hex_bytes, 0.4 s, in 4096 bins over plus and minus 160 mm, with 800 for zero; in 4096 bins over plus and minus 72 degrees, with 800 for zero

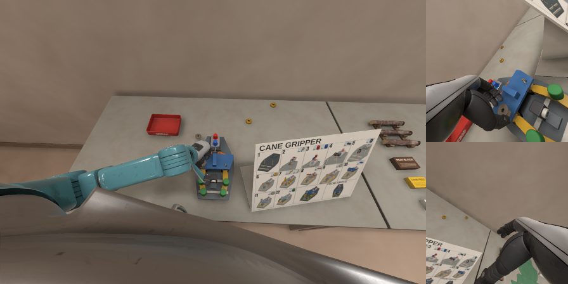R 450 129 204, 0 100 0, 26 0 97, 96, tips 15 -12 123, 21 106 124, 4 106 125. L -39 541 261, 0 100 1, -39 1 -92, 30, tips 16 -23 125, 25 -68 125, 6 -68 126. Base. Head 15 57. Camera 1426, 0 84 54, 100 0 0

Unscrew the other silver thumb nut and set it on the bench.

8008008008008008000008008008008008008008008008007FF80A8447F27F6D37A077FD7EF8007F3804800800800800800800800800800
